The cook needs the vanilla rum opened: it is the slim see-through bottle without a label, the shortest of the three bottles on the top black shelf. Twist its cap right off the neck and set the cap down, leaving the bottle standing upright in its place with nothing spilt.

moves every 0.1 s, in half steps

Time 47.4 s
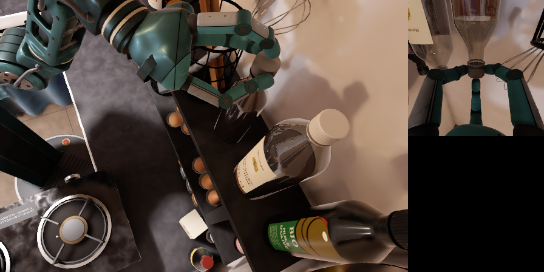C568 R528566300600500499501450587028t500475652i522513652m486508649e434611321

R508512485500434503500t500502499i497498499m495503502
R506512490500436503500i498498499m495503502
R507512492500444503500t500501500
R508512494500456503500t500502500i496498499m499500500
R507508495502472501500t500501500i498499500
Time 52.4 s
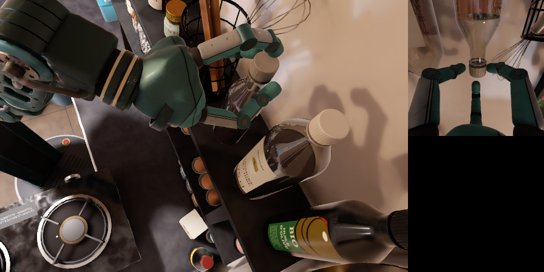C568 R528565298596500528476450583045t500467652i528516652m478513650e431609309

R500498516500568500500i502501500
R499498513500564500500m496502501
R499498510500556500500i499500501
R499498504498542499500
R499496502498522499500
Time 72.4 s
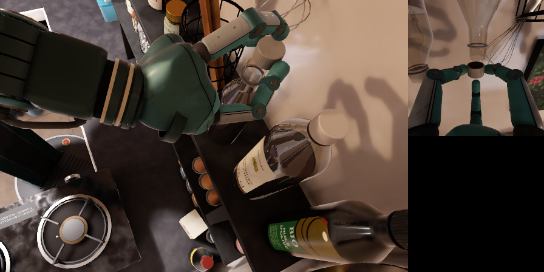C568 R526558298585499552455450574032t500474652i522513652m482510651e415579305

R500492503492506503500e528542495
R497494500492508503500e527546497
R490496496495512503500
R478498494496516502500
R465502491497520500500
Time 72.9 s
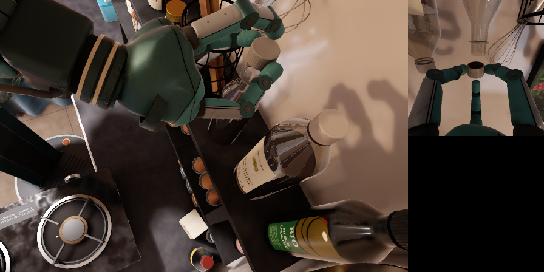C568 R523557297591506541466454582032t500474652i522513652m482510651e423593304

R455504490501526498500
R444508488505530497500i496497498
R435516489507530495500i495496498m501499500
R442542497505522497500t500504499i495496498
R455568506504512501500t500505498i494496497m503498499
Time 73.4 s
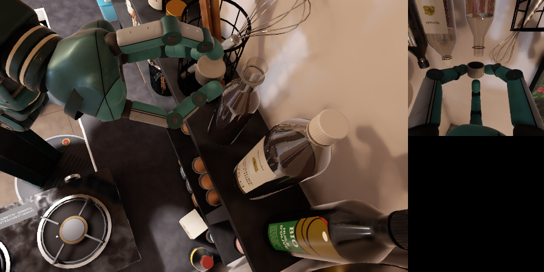C568 R509564294598502518485451586031t500473652i522513652m483510651e431615305

R468588512502504507500t500506498i494496497
R477600514499500510500t500505498i495496498m501499499
R477604517496498510500i496496498
R476604519496496510500m499501500
R474604520496496510500i495496498
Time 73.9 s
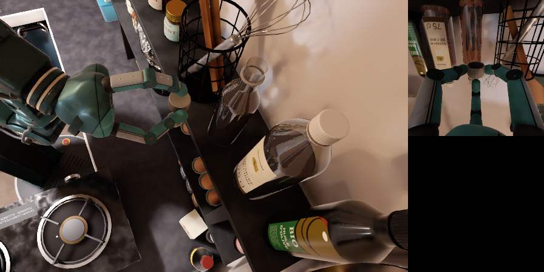C568 R502589298598509518489450586030t500474652i522513652m484509650e431639307

R474604520498498511500t500506498i493495498m501499500
R476604521498498511500t500507498i492494497m503498499
R480602523498498511500i492494497
R483604522498500511500t500506498i493495497
R482604524498500511500t500505499i495496498m498501501
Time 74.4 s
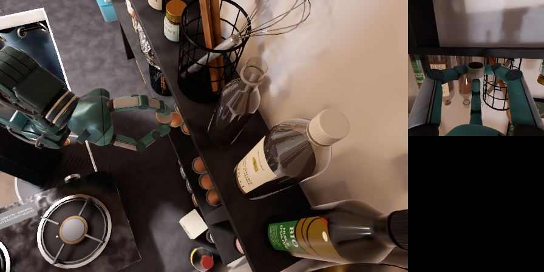C568 R495620304596520518494451587028t500474652i522512652m487508649e426662312

R482602527498498511500t500503499i497497499m496502502
R483602528498498511500t500502499i498497499m495503502
R483602528498498511500i499498499
R483602528498500511500t500502499i499498499m497502501
R485602529498500511500t500503499i498497499m499500500
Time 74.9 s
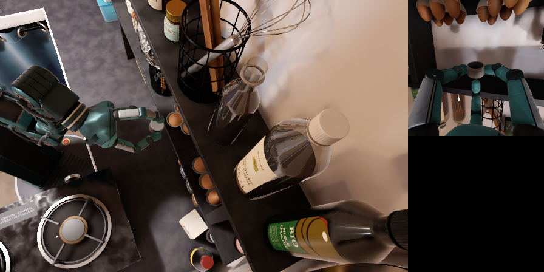C568 R491648312593530518498452588033t500473652i522513652m481511651e416683320

R485602529498498511500t500506498i493495497m503498498
R484602531498498511500t500507497i491494496m506497497
R481602531498500511500t500508497i491493496
R481602531498500511500i491493497m504498499
R481602531498498511500i491493496
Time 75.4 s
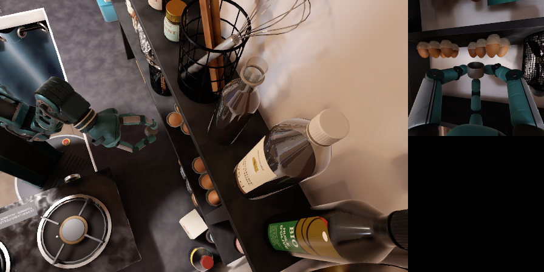C568 R486676320590540519502454589027t500474652i521512652m487507648e399698329

R481600531498498511500i491493497
R478602531497498513500t500507498i493494497m500500501
R478602531497500513500t500505498i494495497m498501501
R476602530498500511500t500504499i496496498m496502502
R476600530498498511500t500503499i497497499m495503502
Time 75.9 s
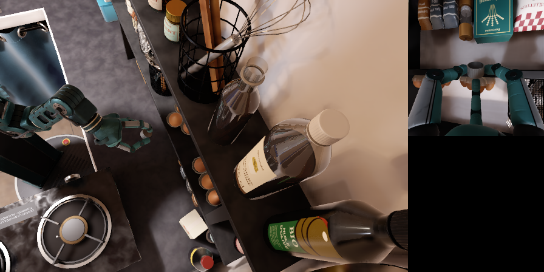C568 R480704328584550518506457590029t500474652i522512652m485509650e382708334

R476600530499498513500t500503499i498497499
R476600530498498511500t500502499i498497499m497502501
R474602530498498511500i498497499
R474600530498498511500t500503499i497496499m499500500
R472600529498498511500t500506498i494495497m503498498
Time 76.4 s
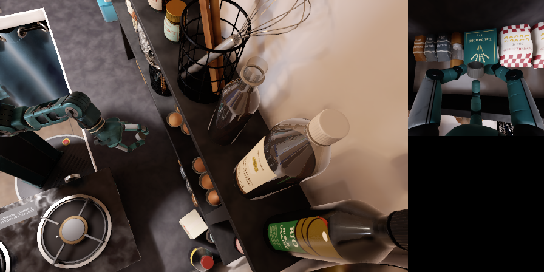C568 R473729336579559519509459591032t500473652i522513652m482511651e368712336

R472598529498498511500t500508498i492494497m505497498
R472598529498498511500i492494497
R475590526496498510500t500507498i493494497
R479582518498498509500t500505498i494495497m499500500
R488568511t500504499i496496498m497502501
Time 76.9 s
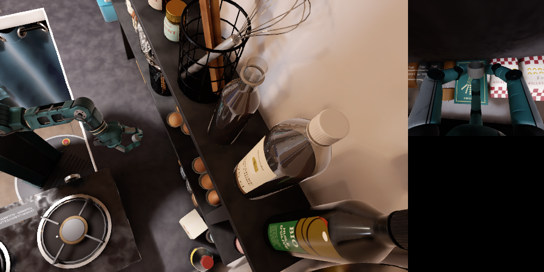C568 R466757343572567519511462592028t500474652i522512652m486508649e362713336

R495556503t500503499i497497499m496502502
R500542500t500502499i498497499m496502502
R498534499t500502499i499498499m497502501
R494522498i499498499m497502501
R489516498i499498499
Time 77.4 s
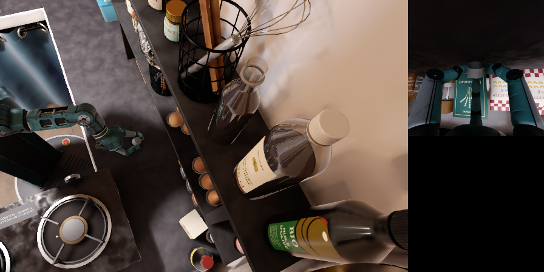C568 R465766343572567519511462592033t500473652i523513652m481511651e361713336

R487516497t500504499i495496498m502499499
R487516497t500506498i492494497m505497498
R490512496t500507498i492494497m506496498
Ri493494497
Rt500506498i494495498m501499500
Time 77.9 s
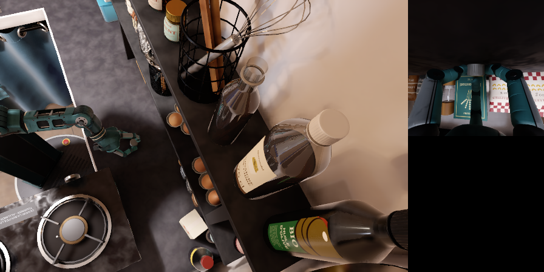C568 R463768342572566519511462592028t500474652i521512652m486508650e359713336

Rt500504499i496496499m498501501
Rt500502499i497497499
Rt500501500i499499500m499500500
Rt500499500i500500499m501499499
Rt500499500i501500500m500500499
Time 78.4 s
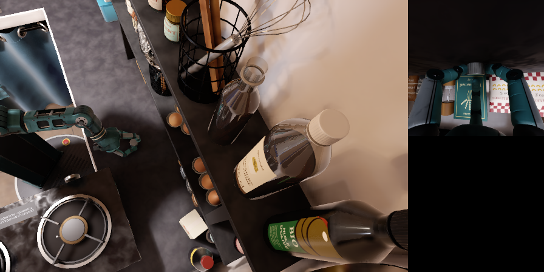C568 R463769342572567519511462592030t500474652i523513652m485508650e359713336

Rt500498500i501501500m499501500
Rt500497500i502501500m498501500
Rt500493500i505503500m493504501
Rt500488501i509505500m487508502
Rt500486501i506504500m487508502
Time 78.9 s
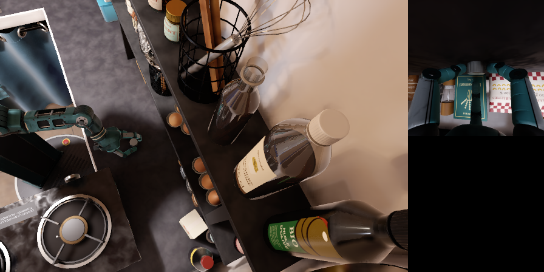C568 R463768343572566519511462592041t500470651i527516652m479512651e359713336

Rt500487501i505503500
Rt500488501m495503501
hold
Rt500488502i503502501m497502501
R497498497t500488502i502501500
R493488496t500485502i504502500m496503500
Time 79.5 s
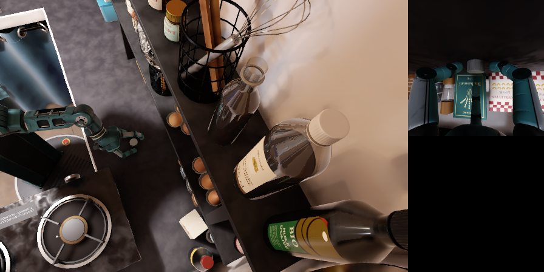C568 R463768343573566519510462592058t500462651i533519652m469518653e359713336

R484472494t500482501i507504500m492504500
R477452493t500489500i504502500m495503500
R471438493t500498499i507504500m493504500
R471434493i507504500m492504500
R474444493t500497500i511506500m489507500
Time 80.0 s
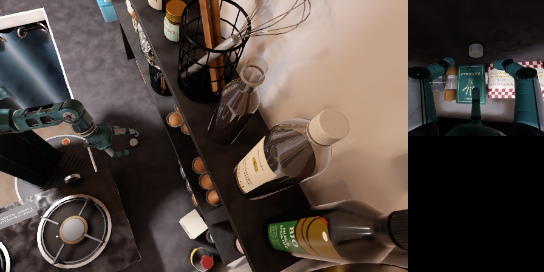C568 R457755341572567519511462592083t500446652i541524652m459524653e352714335

R483456495i509505500m490506500
R491476498
hold
hold
hold
hold
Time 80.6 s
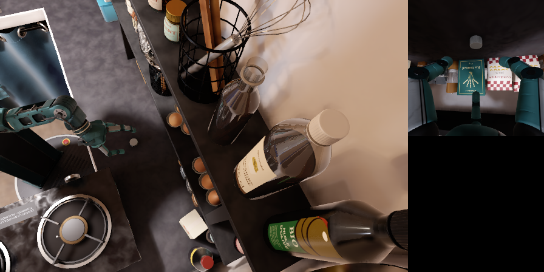C568 R454749340572567519511462592100t500442653i550529653m449529653e350714334

hold
hold
R498500499
hold
hold
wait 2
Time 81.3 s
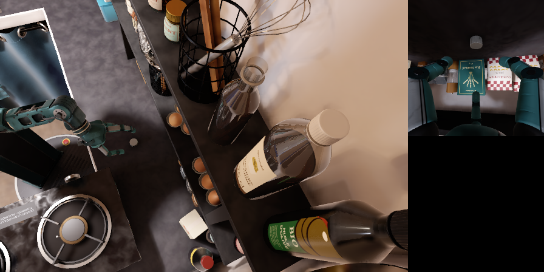C568 R454749340572567519511462592100t500442653i550529652m449529653e350714334

hold
hold
hold
hold
hold
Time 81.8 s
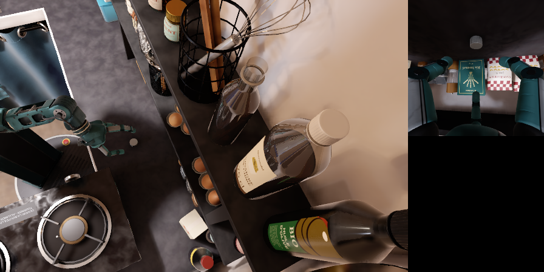C568 R454749340572567519511462592100t500442653i550529652m449529653e350714334

done
